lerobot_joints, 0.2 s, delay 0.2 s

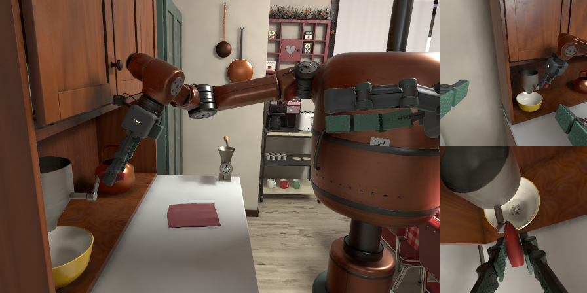R joints 55 55 -30 83 -133 94 71, 703 -374 300, 43 -24 -87, -70 -69 -16, 25. L joints 37 31 5 114 84 -69 142, 647 129 508, 45 -88 -13, -86 -39 -33, 138. Torso joints 551. Camera 1035 319 568, -69 -68 -25, -71 71 3
{"right_j1.pos": 55.1, "right_j2.pos": 55.0, "right_j3.pos": -29.5, "right_j4.pos": 83.3, "right_j5.pos": -133.3, "right_j6.pos": 93.8, "right_j7.pos": 70.9, "right_grip.pos": 18, "left_j1.pos": 37.4, "left_j2.pos": 31.3, "left_j3.pos": 5.0, "left_j4.pos": 114.0, "left_j5.pos": 84.0, "left_j6.pos": -69.1, "left_j7.pos": 141.9, "left_grip.pos": 100, "t1.pos": 551.3}

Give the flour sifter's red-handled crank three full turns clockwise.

{"right_j1.pos": 49.8, "right_j2.pos": 50.8, "right_j3.pos": -33.3, "right_j4.pos": 79.9, "right_j5.pos": -138.2, "right_j6.pos": 85.9, "right_j7.pos": 72.3, "right_grip.pos": 15, "left_j1.pos": 37.5, "left_j2.pos": 31.3, "left_j3.pos": 5.1, "left_j4.pos": 113.6, "left_j5.pos": 84.1, "left_j6.pos": -69.1, "left_j7.pos": 141.7, "left_grip.pos": 100, "t1.pos": 551.0}
